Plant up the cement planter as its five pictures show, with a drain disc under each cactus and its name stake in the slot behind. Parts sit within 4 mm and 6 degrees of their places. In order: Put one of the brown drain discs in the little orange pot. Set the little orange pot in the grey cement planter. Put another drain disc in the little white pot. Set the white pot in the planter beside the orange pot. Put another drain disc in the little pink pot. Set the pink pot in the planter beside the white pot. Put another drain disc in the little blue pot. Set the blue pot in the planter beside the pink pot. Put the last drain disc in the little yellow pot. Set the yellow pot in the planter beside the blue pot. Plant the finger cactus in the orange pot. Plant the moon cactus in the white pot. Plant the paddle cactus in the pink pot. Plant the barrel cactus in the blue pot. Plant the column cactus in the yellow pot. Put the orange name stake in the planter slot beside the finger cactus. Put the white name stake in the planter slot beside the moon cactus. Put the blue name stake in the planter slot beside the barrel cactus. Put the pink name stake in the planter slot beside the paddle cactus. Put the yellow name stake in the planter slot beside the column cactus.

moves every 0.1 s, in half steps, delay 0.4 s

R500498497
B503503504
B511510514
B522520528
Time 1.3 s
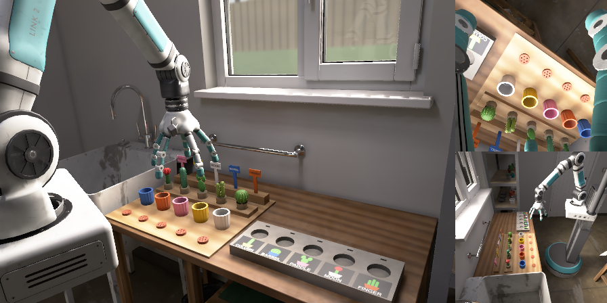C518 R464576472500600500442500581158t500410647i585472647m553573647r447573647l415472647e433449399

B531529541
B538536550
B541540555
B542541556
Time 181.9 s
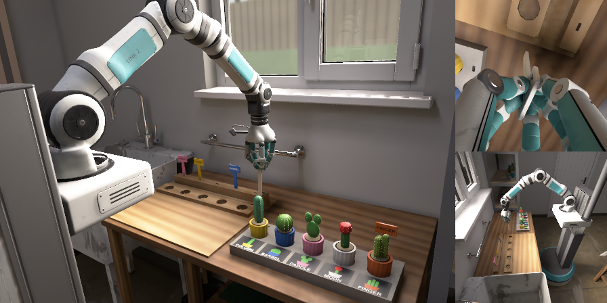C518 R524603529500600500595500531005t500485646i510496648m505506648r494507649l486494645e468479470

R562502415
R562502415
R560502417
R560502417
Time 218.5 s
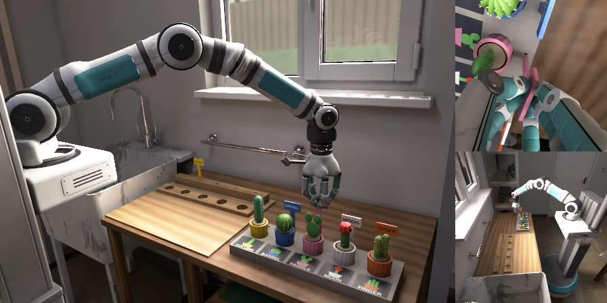C518 R559612474500600500595500531005t500485646i509498651m501504649r492509649l486494646e472499456

hold
R498504496504498501500
R501512490507496501500
R502516489507496501500
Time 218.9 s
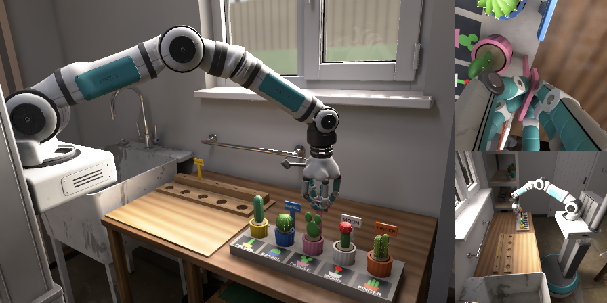C518 R559614474500600500595500531005t500485646i509498651m501504649r492509649l486494646e472500456

R500516492507496501500
R497514494504498501500
R499508499
R497502500
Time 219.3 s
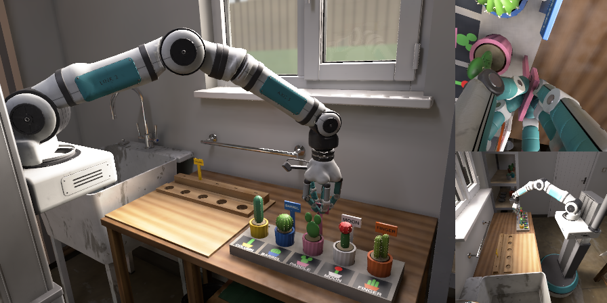C518 R560616473499600503595500532005t500485646i509498651m501504649r492509649l486494646e473502455

hold
hold
hold
Rt500504498i486503492m495491495r507491494l505504497
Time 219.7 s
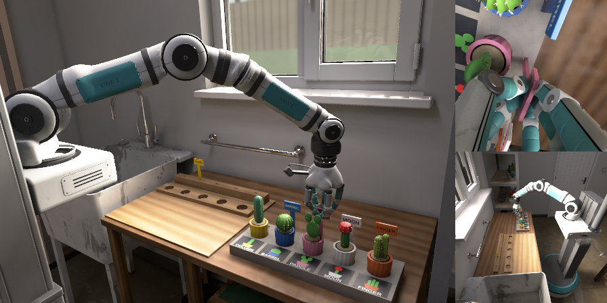C518 R560619472498600506594500534005t500485646i509498651m501504649r492509649l486494646e474505454

Rt500499500i499500500m500499500r500499500l501500500
Ri501500499m500500499r500501500l499500500
Ri501500498m501502499
Rt500500499i500500497m501502498r500500499l499501500
Rt500499500i500500498m502503498r500500499l499501500
Rt500495500i503498498m504505498r498503499l495500500
Rt500490500i507497498m508511500r495507498l490499500
Rt500489500i511495497m512515500r494508498l486497499
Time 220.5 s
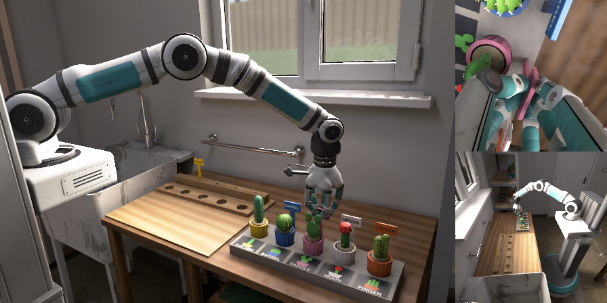C518 R560619472498600506594500534009t500483646i512497651m502504650r491512650l485493647e474505454

Rt500494500m510512500r496506498l492498500
Rt500499500l497499500
Ri503499500l502501501
Rt500502500l503501500
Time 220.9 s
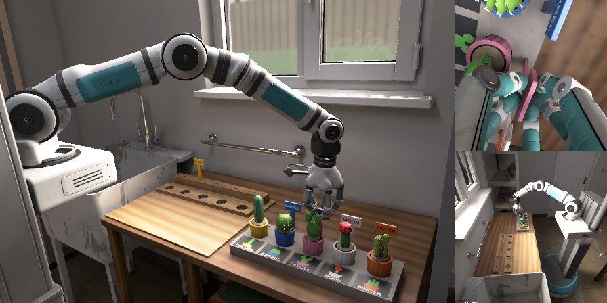C518 R560619472498600506594500534017t500478646i515496648m505509647r489514648l481493647e474505454

Rt500502500
hold
hold
hold
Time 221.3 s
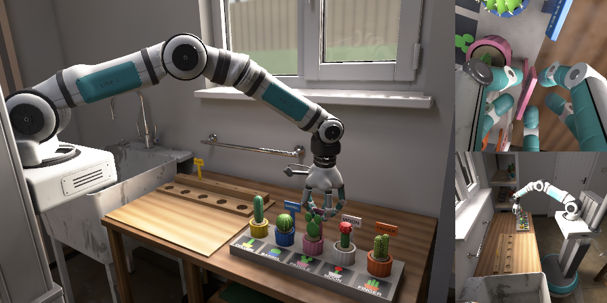C518 R560619472498600506594500534035t500473646i524492647m514520647r485520646l474491646e474505454

hold
R497474500t500498500i502499500m502502500r499502500l498499500
R493452505t500496500i504499500m503504500r497504500l496499500
R476448529t500496500i504499500
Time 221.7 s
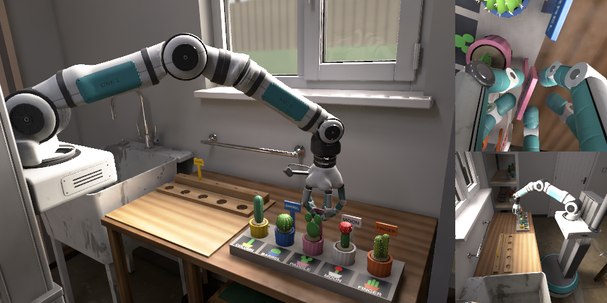C518 R560619472498600506594500534034t500474646i524492647m515520647r485520646l476492646e474505454

R454460556
R442474575
R435486582499500501500
R433492585
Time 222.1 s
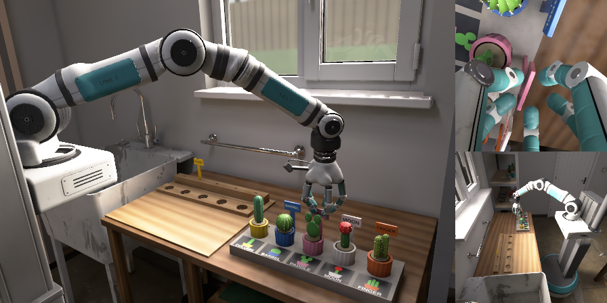C518 R559614472498600506594500534038t500473646i525492647m516522647r484521646l474492646e473501454

R433494585499502499500
R434494583
R434494583
R435494585
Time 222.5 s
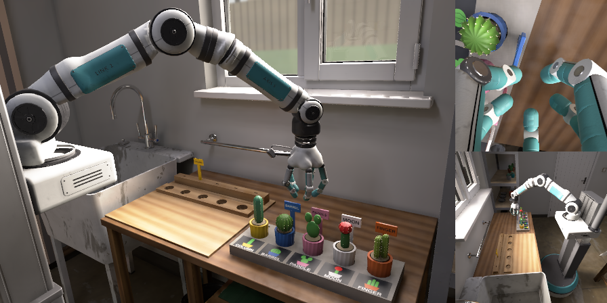C518 R548609487498600505594500534044t500470646i528491647m517524647r482524646l472491646e466490461

R435494585499500501500
R434494583
R434496583
R434494583500500500500
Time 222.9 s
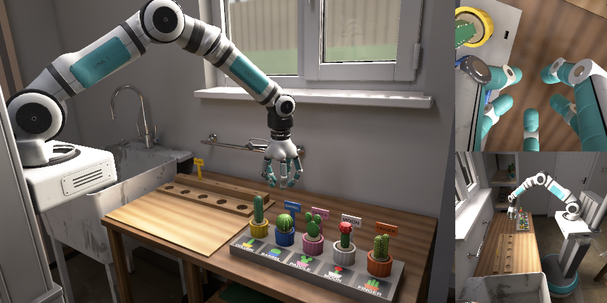C518 R533608506499600504595499533044t500470646i528491647m518524647r482524646l472491646e459483470

R435494585
R435494585500500500500
R435496582
R435494582500502500500
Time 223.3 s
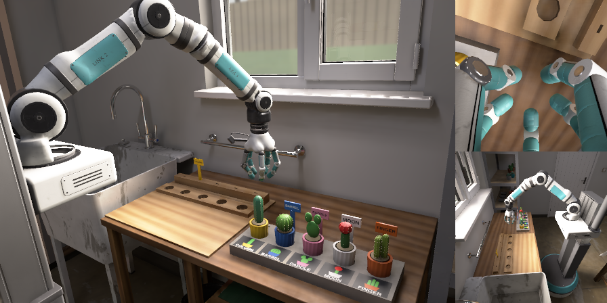C518 R519607525499600503595500533044t500470646i528491647m518524647r482524646l472491646e452480480

R435494582
R435494585500500500500
R435494585
R437494583500500500500
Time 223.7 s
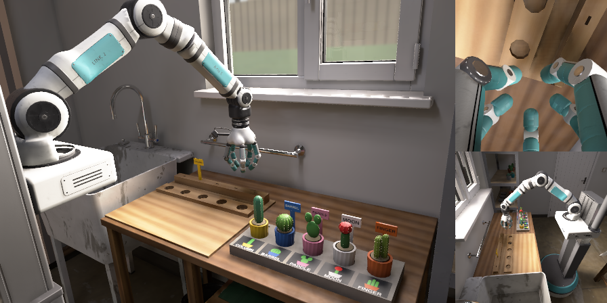C518 R504606544499600503595500533044t500470646i528491647m518524647r482524646l472491646e445480489

R437496580499500499500
R435496582
R437494583500502500500
R435494582
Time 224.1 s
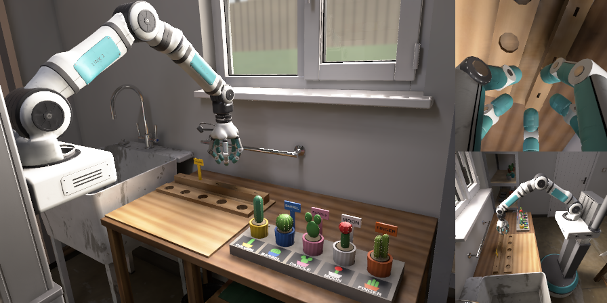C518 R490605563499600502595500532044t500470646i528491647m518524647r482524646l472491646e438482498

R437494580
R441500576500500500500
R449506567
R468520541
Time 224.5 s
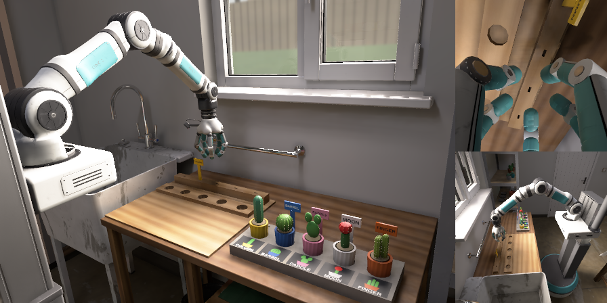C518 R475604581500600500595500531044t500470646i528491647m518524647r482524646l472491646e430487507

R489530512
R501522499
hold
hold
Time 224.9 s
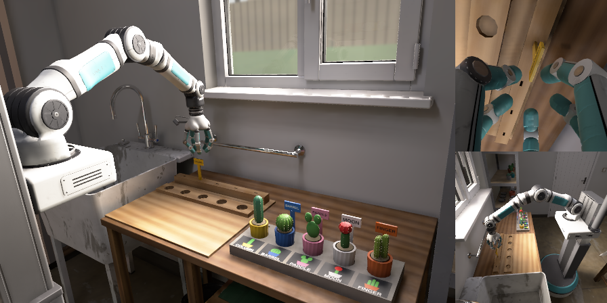C518 R462605599500600500595500531044t500470646i528491647m518524647r482524646l472491646e424497515

hold
hold
hold
R503498494
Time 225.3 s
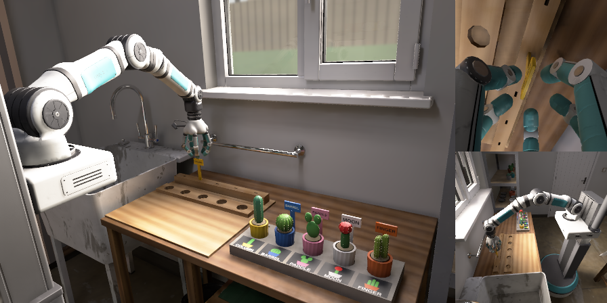C518 R460610601500600500595500531044t500470646i528491647m518524647r482524646l472491646e424501517

hold
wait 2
R501518496
R501538496
R501542499
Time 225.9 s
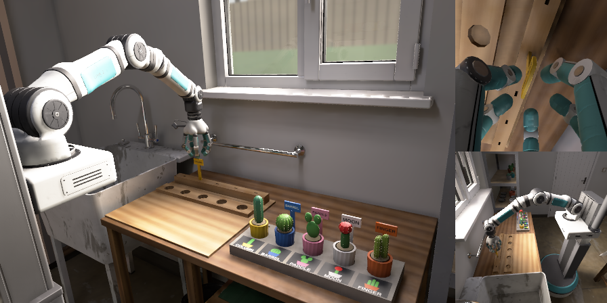C518 R461610600500600500595500531044t500470646i528491647m518524647r482524646l472491646e424500517

R501532499
R500516497
hold
hold
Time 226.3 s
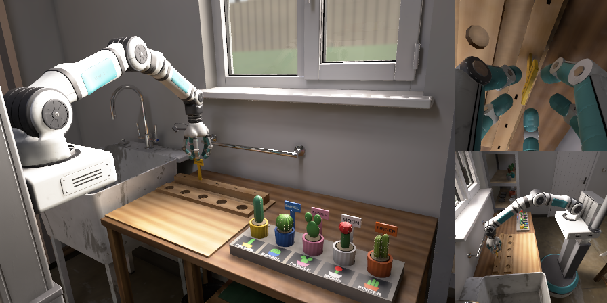C518 R461614600500600500595500531044t500470646i528491647m518524647r482524646l472491646e424503517

Rt500501500i498500500m499498500r501499500l501500500
Rt500504500i495501500m497496500r503496500l504501500
Rm497496500
Rt500504500i495502500m497496500r503496500l504501500
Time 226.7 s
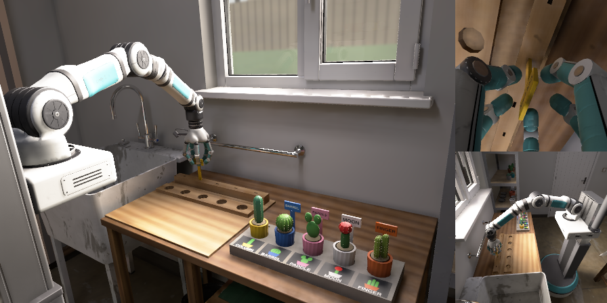C518 R461619600500600500595500531044t500470646i528491647m518524647r482524646l472491646e425506518

Rt500504500i495502500m497496500r503496500l505502500
Rt500504500i495502500m497496500r503496500
Rt500504500i495502500m497496500r503496500l505502500
Rt500504500i495502500m497495500r503496500l505501500
Rt500504500i495502500m497495500r503496500l505501500
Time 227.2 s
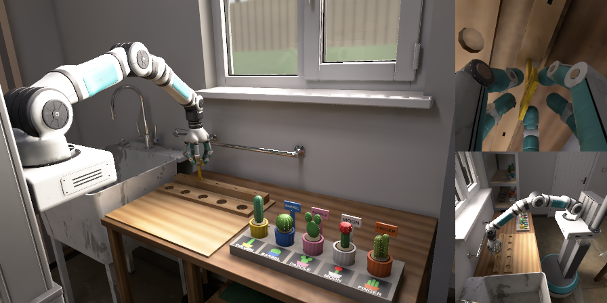C518 R461619600500600500595500531035t500474646i524492647m515521647r485520646l475492646e425506518

Rt500504501i494502500m497495500r503496500l505502500
Rt500504501i494502500m496495500r503496500l505502500
Rt500505500i494502500m496495500r503496500l505502500
Rt500501499i493502499m496495499r503495499l500500499
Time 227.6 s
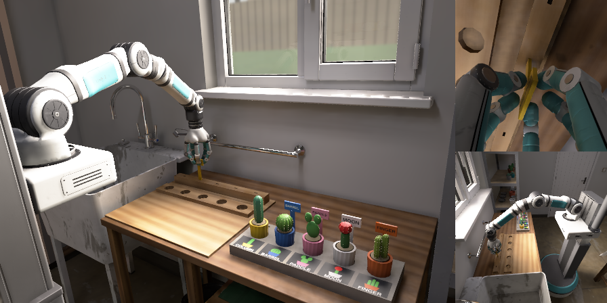C518 R461619600500600500595500531025t500479646i518494647m512516647r488516647l480494647e425506518

Ri492502499m496495499r504494499
Ri491502501m496494501r504494499
Ri491502500m496493501r504494499
Rr505492501
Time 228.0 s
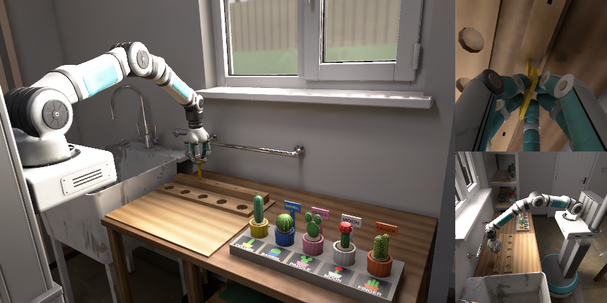C518 R461619600500600500595500531015t500483648i514496648m508511647r491513647l484495648e425506518

Rt500503498i491503495m495492496r506492499l503502498
Rt500507496i485505491m492488490r507491491l509504495
Rt500511494i479507487m489484486r511486485l514506492
R500494497t500512494i478508486m488483486r512486485l515507491
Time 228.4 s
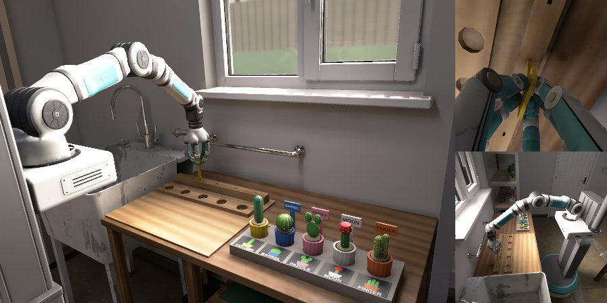C518 R461619600500600500595500531011t500482647i510497652m506509650r493510648l483494647e425506518

R500476497l514507492
R501456496r511487488
R501432493
R506416484
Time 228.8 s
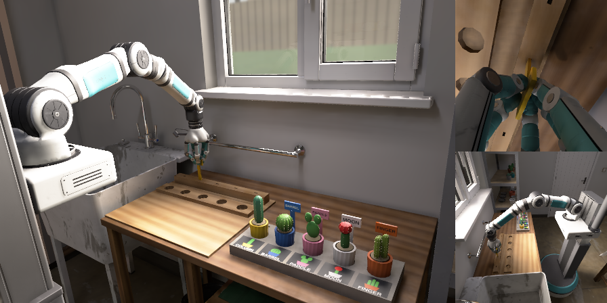C518 R461619600500600500595500531007t500483646i508497650m504507649r493507649l484493646e425506518

R527432456
R545462425
R553486410499498501500
R556498407
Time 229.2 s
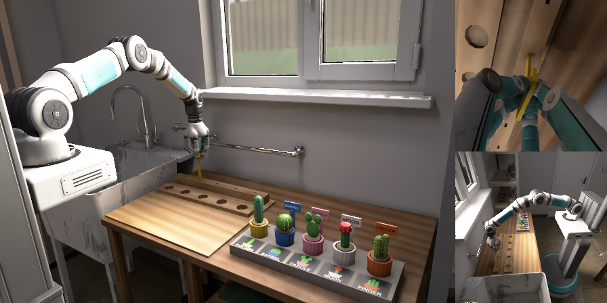C518 R461610600500600500595500531007t500484646i508497650m503507648r493508648l485494646e424500517

R557504406
R556504404
R556502404
R556502404
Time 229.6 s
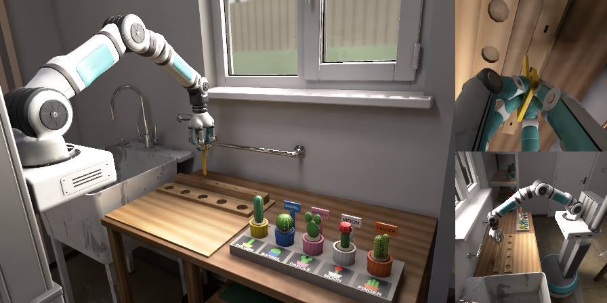C518 R469600586500600500595500531007t500484646i508498650m503507648r493508647l485494646e427487508

R557504406
R557504406
R556504404t500509496i478507486m490484488r512486489l512507493
R556502407
